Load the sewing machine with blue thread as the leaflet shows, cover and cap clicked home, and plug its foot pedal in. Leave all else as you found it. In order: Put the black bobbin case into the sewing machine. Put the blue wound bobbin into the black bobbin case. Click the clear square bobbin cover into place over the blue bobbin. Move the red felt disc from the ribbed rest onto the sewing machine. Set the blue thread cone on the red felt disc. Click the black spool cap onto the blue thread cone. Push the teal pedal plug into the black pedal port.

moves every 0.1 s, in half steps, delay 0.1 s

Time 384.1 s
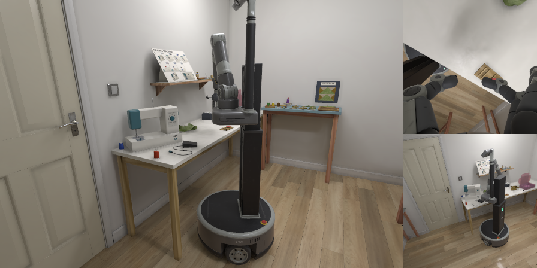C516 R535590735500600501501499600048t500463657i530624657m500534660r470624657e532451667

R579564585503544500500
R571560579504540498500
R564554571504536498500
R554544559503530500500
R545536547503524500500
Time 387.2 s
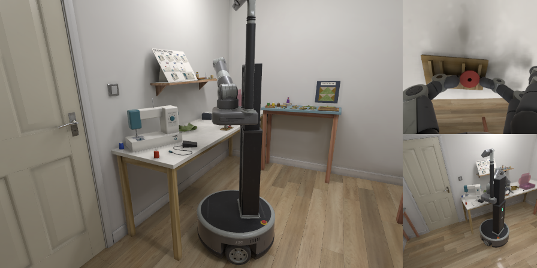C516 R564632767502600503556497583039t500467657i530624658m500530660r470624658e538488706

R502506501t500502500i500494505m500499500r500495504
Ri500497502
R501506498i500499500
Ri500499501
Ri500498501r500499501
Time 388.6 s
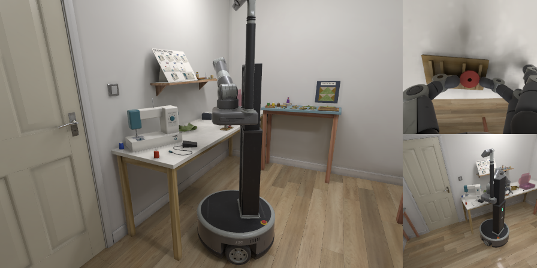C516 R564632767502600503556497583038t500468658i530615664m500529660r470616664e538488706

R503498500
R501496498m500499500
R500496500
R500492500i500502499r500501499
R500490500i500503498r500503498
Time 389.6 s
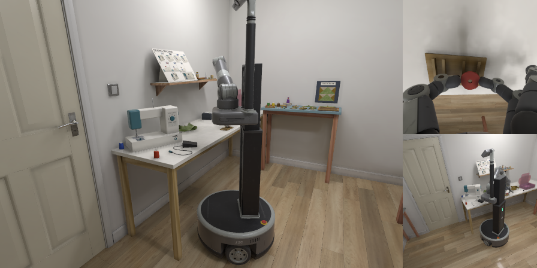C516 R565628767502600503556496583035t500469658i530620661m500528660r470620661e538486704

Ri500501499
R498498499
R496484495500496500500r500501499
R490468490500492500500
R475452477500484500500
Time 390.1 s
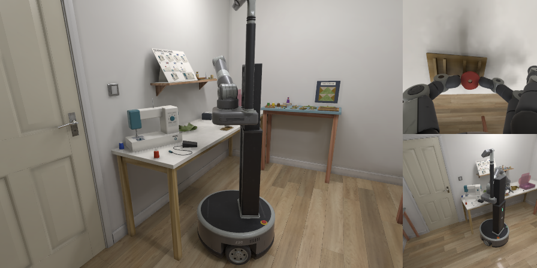C516 R564628767502600503556496583035t500469658i530622659m500528660r470621660e537485703

R460446463498474499500
R448442452498466499500
R440442447498462499500
R438440443500460500500
R436442441499458502500
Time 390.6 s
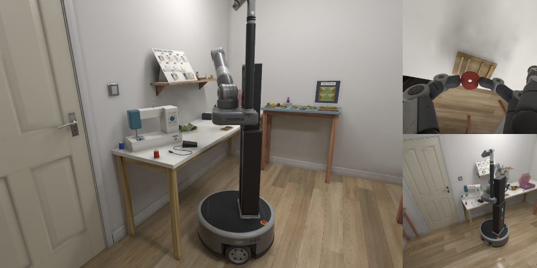C516 R553612757502600504532495595035t500469658i530622659m500528660r470622659e533469691

R438442443497458500500
R437442444497458500500
R435444443497458500500
R435444443497460500500
R434442445497460500500
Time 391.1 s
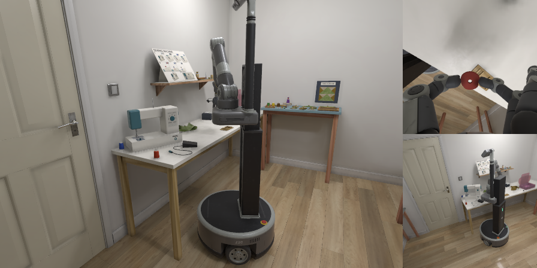C516 R535596741500600505492495600035t500469658i530622659m500528660r470622659e531454672

R434442445498458499500
R435444443498458499500
R434444445497460500500
R434444445497460500500
R431444445497458500500
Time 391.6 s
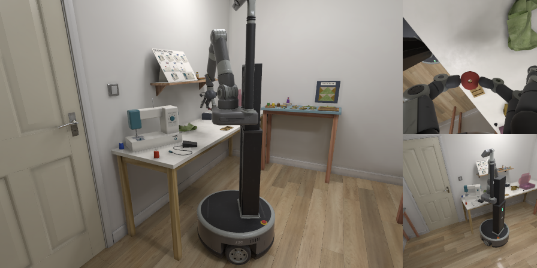C516 R517581726499600504454496589035t500469658i530622659m500528660r470622659e532445652

R428444446497458500500
R428446446497460500500
R428446446498460499500
R428446446497460500500
R425448446497458500500
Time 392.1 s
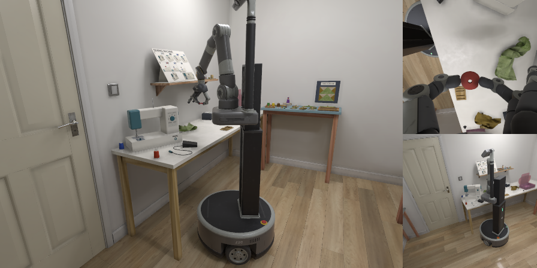C516 R497565711498600503423496564035t500469658i530622659m500528660r470622659e535440636

R421448448499458502500
R418448450499460502500
R418452450497460500500
R415454451498458499500
R412454451500458500500
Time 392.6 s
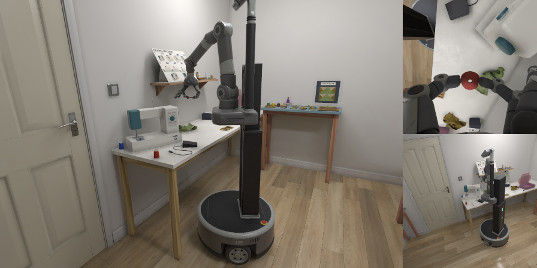C516 R476551696497600501404497529035t500469658i530622659m500528660r470622659e537439629

R408456450499460502500
R401460453499460502500
R390468457497460500500
R383474460497458500500
R379486462499460502500e437520546
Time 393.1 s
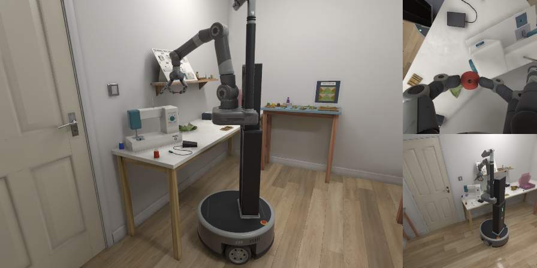C516 R452540684497600500400497494035t500469658i530622659m500528660r470622659e529441632

R379500466502462501500
R387514475500466503500
R399524479499470502500
R417524485499478502500t500499500
R434522489500482503500
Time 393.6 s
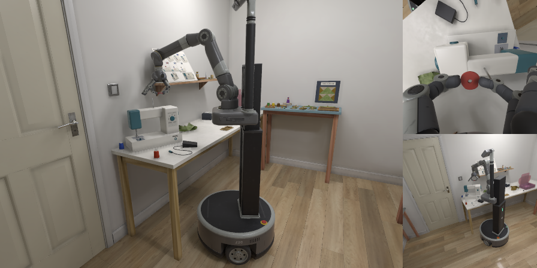C516 R417540675498600498410497456035t500470658i530622659m500528660r470622659e509448645

R455516494500488503500
R471510496500492503500
R487504498
hold
hold
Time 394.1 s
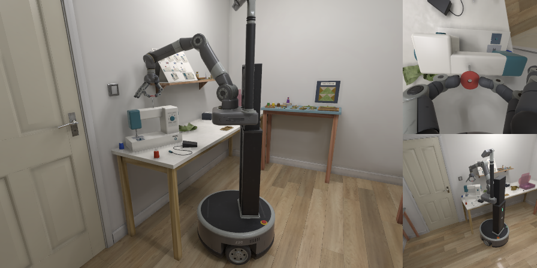C516 R406544673497600498415497447036t500469658i530622659m500528660r470622659e500454648

hold
R499500502
hold
R497504500
R495512504
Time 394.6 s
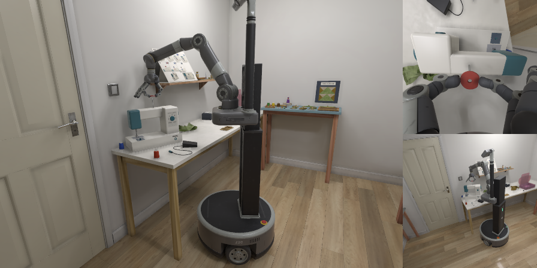C516 R405544673497600498415496447036t500469658i530622659m500528660r470622659e500453648

R495514504
R496512502
R500508500
R500508500
hold
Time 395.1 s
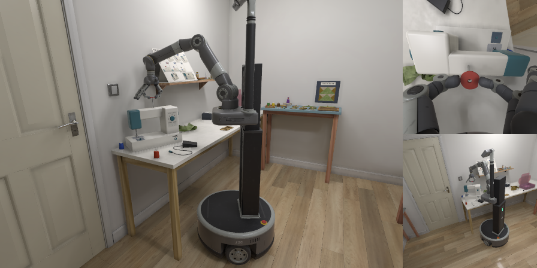C516 R405547674497600498415496447036t500469658i530622659m500528660r470622659e499455649

R500502500
hold
hold
hold
R500510500
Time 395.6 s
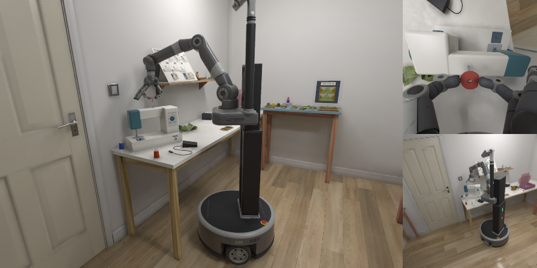C516 R404548674497600498415496447036t500469658i530622659m500528660r470622659e499455649

R500520500
R500532500
R500538500
R500540500
R500538500
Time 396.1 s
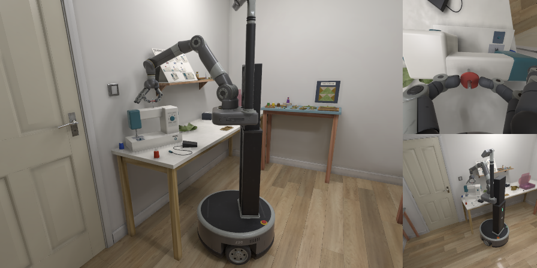C516 R404555674497600498415496447036t500469658i530622659m500528660r470622659e497456650

R503534500
R502530501
R500522500
R500516500
R500508500
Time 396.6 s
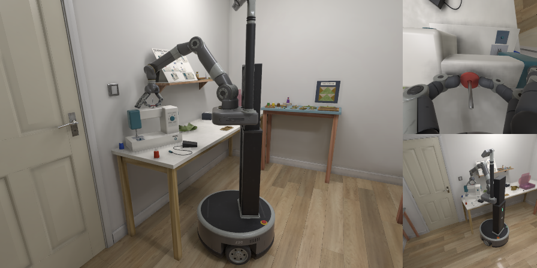C516 R404563674497600498415496447036t500469658i530622659m500528660r470622659e495458652

hold
hold
Rm500501500
Rt500499500i500501499m500502500r500501499
Rt500497500i500502498m500503500r500502499
Rt500496500m500504500r500502498
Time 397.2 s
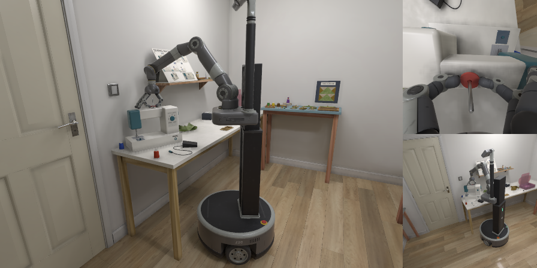C516 R405564674497600498415496447037t500469658i530622659m500529660r470622659e495458652

Ri500502498
hold
Rr500501499
hold
hold
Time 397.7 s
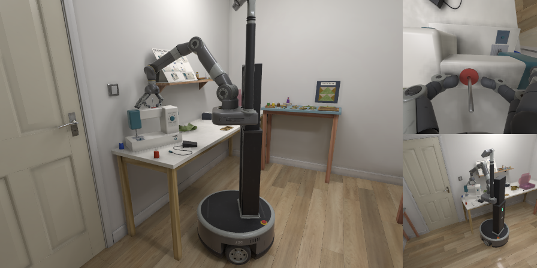C516 R405564674497600498415496447045t500465658i530625657m500533660r470625656e495458652

R500498500
hold
R500498500
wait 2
R504486491
R508470479503500500500
R511464451503498500500
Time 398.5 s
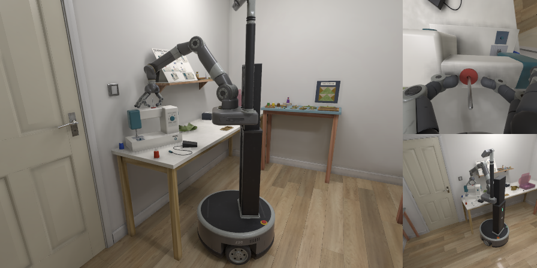C516 R405562673497600498415496447045t500465658i530625657m500533660r470625656e496457651

R508468424504494498500
R500484404505490496500
R491500390505486496500
R476516389506482495500
R463524394508478496500
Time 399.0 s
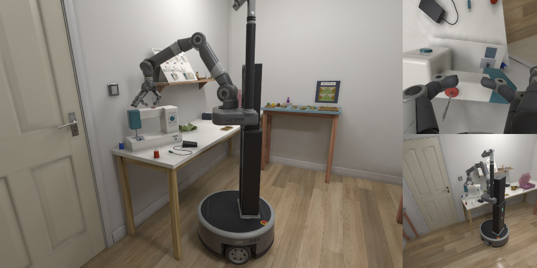C516 R405557649499600502420501440045t500465658i530625657m500533660r470625656e498453641

R448534401507474497500e444532482
R441540408506470499500
R435546419506470499500
R429550424506468499500
R423556432507464500500
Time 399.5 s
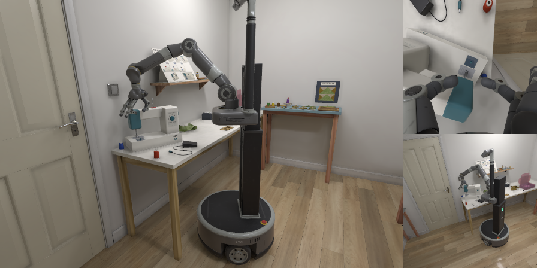C516 R389568624501600509439508421045t500465658i530625657m500533660r470625656e482462635

R419562444506462502500
R418566460506460502500
R416572476508460503500
R418576500508460503500
R424580524506458505500
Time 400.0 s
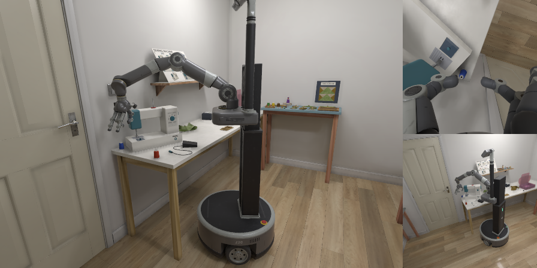C516 R367586612497599515471514405045t500465658i530625657m500533660r470625656e461484626

R433578548506460505500
R443572562505464506500
R454560568505472506500
R465550566505478506500
R475538556504482505500
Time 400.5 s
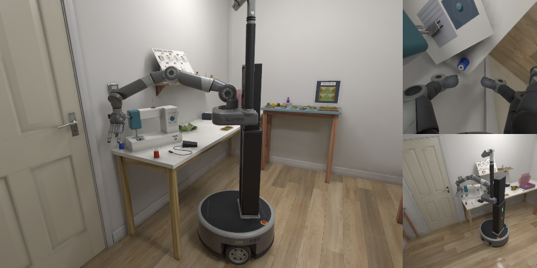C516 R351605626489598519502519402045t500465658i530625657m500533660r470625656e451505627

R481528543502486504500
R487520532500490503500
R492516521502494501500
R495508514502496501500
hold
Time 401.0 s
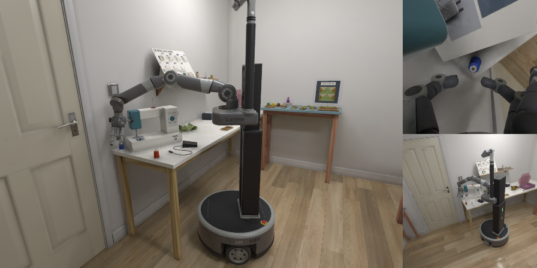C516 R347612635486597519512521403045t500465658i530625657m500533660r470625656e450512632

hold
hold
R501512498t500502500
R502526497t500504499i500499502m500497499r500498502
R501540496t500502500i500500501m500498500r500500501
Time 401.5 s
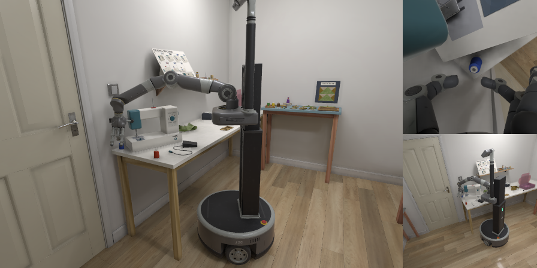C516 R347613635485597519513521403045t500465658i530625657m500533660r470625656e450513632

R501544496t500503499i500498502m500496499r500499502
R501540498t500500501i500500499m500501501r500501500
R500532500m500500501
R500524500499500502500i500505496
R500516500i500503497
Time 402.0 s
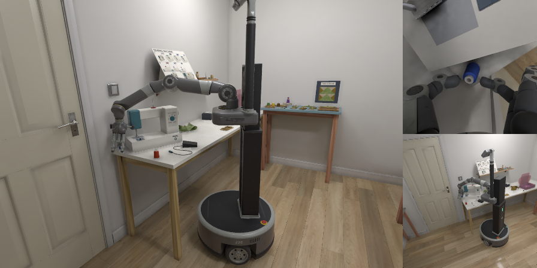C516 R347624634485597519513521403040t500467658i530620661m500531660r470624658e448519631

R502508501
Ri500504496
Ri500503497
Ri500503497
Rt500505500i500505496m500496500
Rt500512500m500488500
Rt500502499i500505496m500497499r500499501
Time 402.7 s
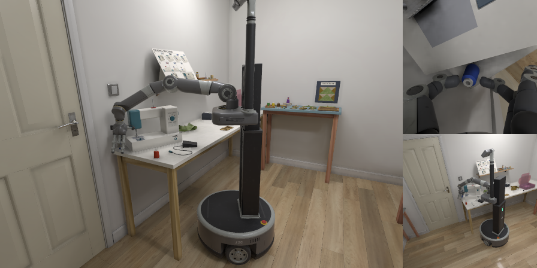C516 R347626634485597519513521403039t500468658i530619662m500530660r470625657e448520632

Rt500503498i500499500m500495497r500494505
Rt500502497i500494505m500494496r500493506
Ri500492506m500494497r500493506
R500500500t500504499i500492506m500494498r500492506
R500498500t500504499i500492506m500494498r500492506
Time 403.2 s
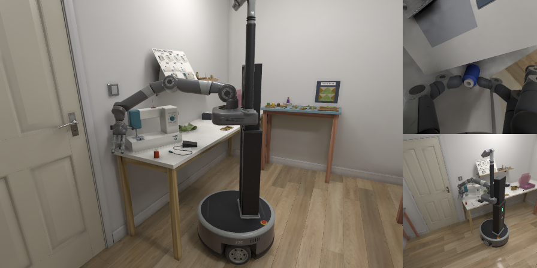C516 R347626634485597519513521403029t500472657i530618663m500525659r470619662e448520632

R500484500i500492505r500492506
R501464496501502498500t500505499i500492505m500493498r500492505
R503440490500508500500i500492505r500492505
R504420478500514500500i500492505
R506400467500520500500i500492504m500492497r500494503e510452480
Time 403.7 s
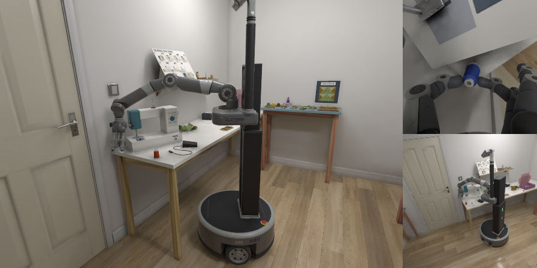C516 R347618633485597519510521403028t500473657i530606671m500525660r470606671e449515631

R508388459500526500500e510454475
R512380467501528498500r500495502
R518378476500526497500i500496502r500495502
R524378488498524499500r500495502
R529378501500524500500
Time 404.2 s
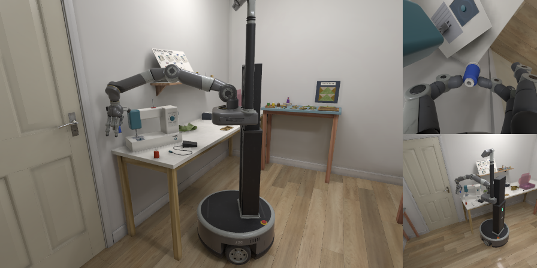C516 R350588625490597522488521403028t500474657i530597675m500525660r470599674e453501625

R537380514501524498500
R543384526500524497500
R549390538500526497500
R558398549501528498500
R564408559501530498500
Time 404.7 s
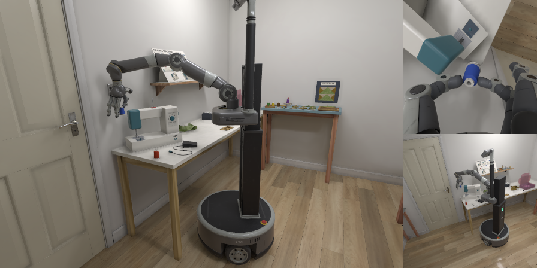C516 R361556629495597523467520408028t500474657i530595677m500525660r470596676e462483625

R568416566500532497500
R572426574500534497500
R577438581500536497500
R579450585501536498500
R580464587501536498500e555458533
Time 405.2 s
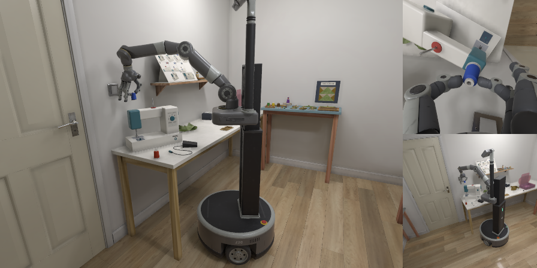C516 R380534647502597524441520422028t500474657i530595677m500525660r470595676e477466631

R575482584500536497500
R568496576498532499500
R554504561500526500500
R544504549501522498500
R531506535501516498500
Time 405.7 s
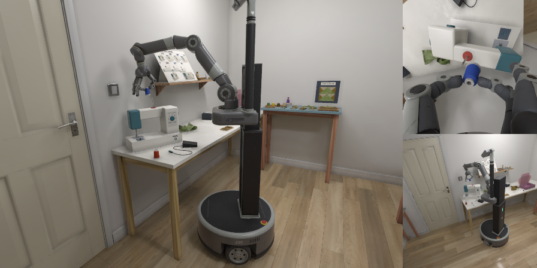C516 R399530668509597522420520443028t500474657i530595677m500525660r470595676e491456638

R520504524500510497500
R512502511
hold
hold
hold
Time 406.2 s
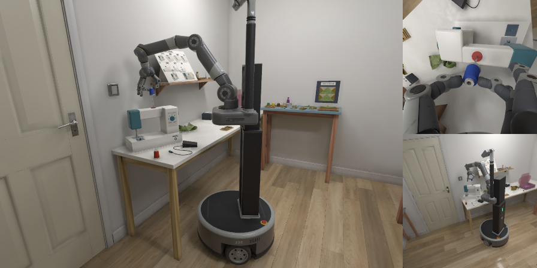C516 R405531673512597521416521450028t500474657i530595677m500525660r470595676e493455639

R499510502502500501500
R499522504
R500524503
R500520503499500502500
R500516500
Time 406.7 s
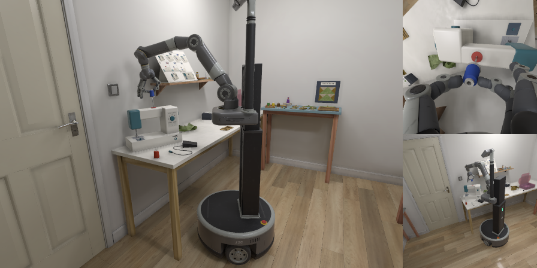C516 R404535674511597522416521451028t500474657i530595677m500525660r470595676e493455639

R500514500
R501514498
R500512500
R500506500
hold
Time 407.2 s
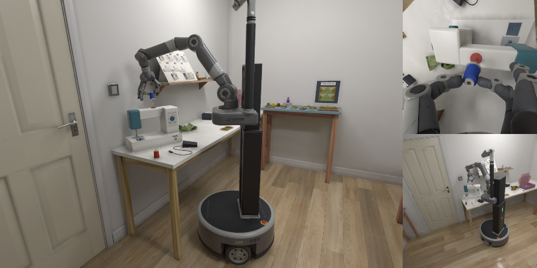C516 R404538674511597521416520451028t500474657i530595677m500525660r470595676e493456640

hold
hold
R500514500
R500530500t500504499m500491496r500499501
R500544500
R498550499
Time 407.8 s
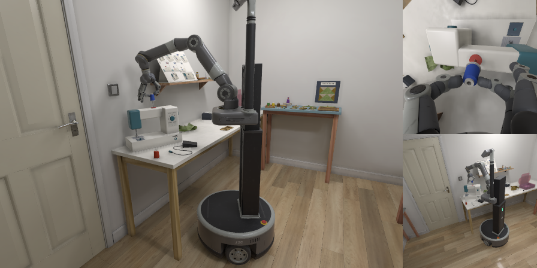C516 R405542674511597521416520451028t500474657i530595677m500525660r470595676e492456640

R498546499
R500540500
R500530500
R498518499
R500508500
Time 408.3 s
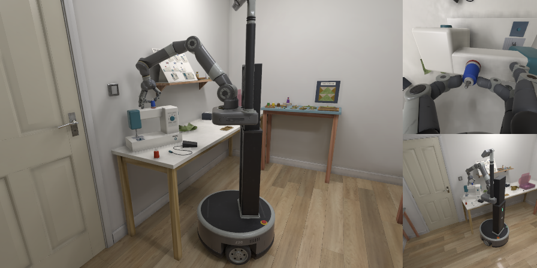C516 R404553674511597521416520450028t500473658i530595677m500524660r470595677e490458641

hold
hold
Rt500502499m500496499
Rt500501500m500499500
Rt500498500m500502500
Rt500497500m500503500
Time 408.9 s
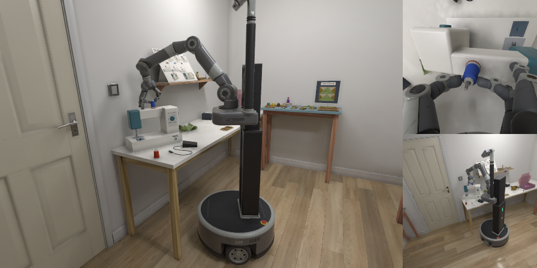C516 R404554674511597521415520450028t500472658i530595677m500524660r470595677e490458641

Rt500496500m500504500
Rt500496500m500504500
hold
Ri500515492m500502500r500515492
Ri500520488r500522487
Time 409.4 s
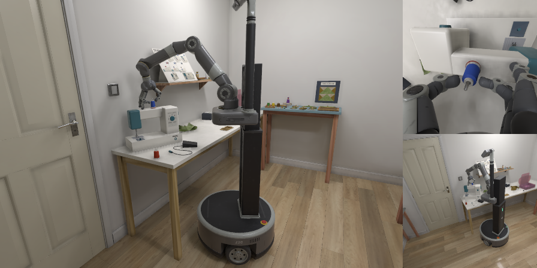C516 R404555674511597521416520450037t500468658i530595677m500529660r470595677e489458641

Ri500521487r500522486
R500498500i500516489r500515489
R500496500t500501500i500512491r500510492
Rt500501500i500507494r500507494
hold
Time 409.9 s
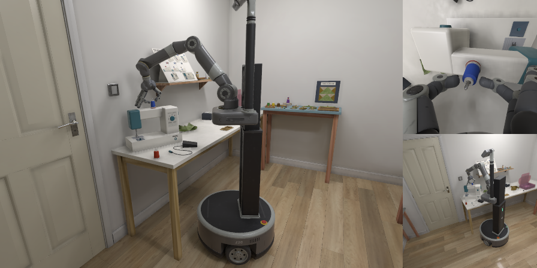C516 R404554674511597521416520450039t500467658i530622660m500529660r470621660e490458641

Ri500502498
Ri500504496
Rr500501499
R504498495
R509492484
R519486470
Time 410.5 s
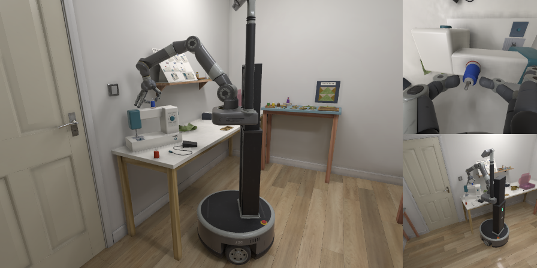C516 R405554673511597521415520451038t500468658i530622660m500529660r470624657e490458641

R530480458502500501500
R543466464503502507500
R559452483505508514500
R566446508507514517500
R561450525507516515500
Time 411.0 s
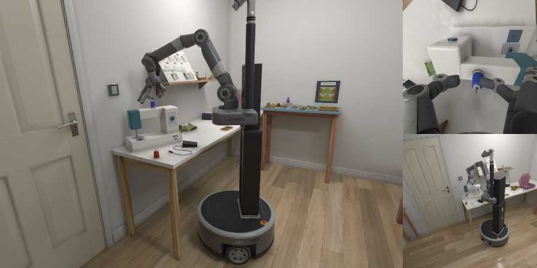C516 R416545666504597524412515454038t500468658i530622660m500529660r470625657e503449635

R546460528506514512500
R536468526504512508500
R529474521504510505500
R521482515502508504500
R511492508502504501500
